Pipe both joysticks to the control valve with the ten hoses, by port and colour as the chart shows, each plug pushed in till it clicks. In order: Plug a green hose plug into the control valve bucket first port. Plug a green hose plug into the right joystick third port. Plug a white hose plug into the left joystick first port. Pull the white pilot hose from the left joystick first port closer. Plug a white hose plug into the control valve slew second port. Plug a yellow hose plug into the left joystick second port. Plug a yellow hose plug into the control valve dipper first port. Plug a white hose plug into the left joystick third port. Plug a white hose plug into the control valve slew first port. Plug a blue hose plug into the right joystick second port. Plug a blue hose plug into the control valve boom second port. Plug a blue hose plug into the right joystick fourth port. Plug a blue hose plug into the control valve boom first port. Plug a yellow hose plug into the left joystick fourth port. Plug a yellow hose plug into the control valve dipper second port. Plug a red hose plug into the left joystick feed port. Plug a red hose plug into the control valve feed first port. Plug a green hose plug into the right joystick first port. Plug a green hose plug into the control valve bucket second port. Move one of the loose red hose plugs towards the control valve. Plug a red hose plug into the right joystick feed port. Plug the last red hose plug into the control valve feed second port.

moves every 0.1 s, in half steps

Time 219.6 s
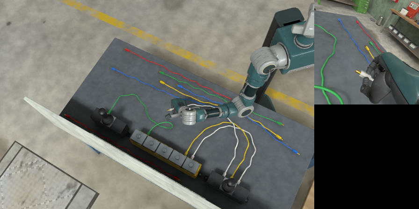C568 R489920408473596503479491597000t518536605i518557607m506545562r490542556l478542551e582903407

R565500428504472502500
R565500428504472502500
R566500426502472501500e553504509
R564498425502472501500e529508534
R563498427504472502500e503512554
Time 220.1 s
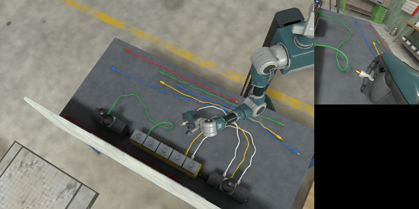C568 R504920389472596499457488589000t518536605i518557607m506545562r490542556l478542551e597905410

R564500430504472502500e490510554
R565502428504472502500e490506539
R564502425504472502500e490504524
R562504426504472502500e499502508
R553514427501472503500e497500503
